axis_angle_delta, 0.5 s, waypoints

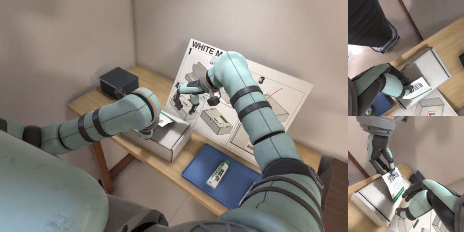R 516 -63 933, 0 0 -100, 13 99 0, 26, tips 13 20 104, 18 58 105, 4 59 106. L 448 11 907, 91 8 -40, 41 -1 91, 0, tips 13 -34 104, 19 -41 105, 4 -44 104. Base. Camera 38 -202 1384, 67 24 -70, 40 -91 7

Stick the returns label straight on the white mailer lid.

right position: 0.0 0.0 0.0; rotation: -0.82 0.57 -0.03 0.1; gripper: 2.6; thumb: 0.0 0.0 0.0; index: 0.0 0.1 0.0; middle: 0.0 0.0 0.0
left position: 0.0 0.1 0.0; rotation: -0.94 0.13 0.31 7.2; thumb: 0.2 -1.2 -0.5; index: -0.2 1.0 -0.4; middle: 0.0 0.4 -0.2
base: 0.0 0.0 0.0
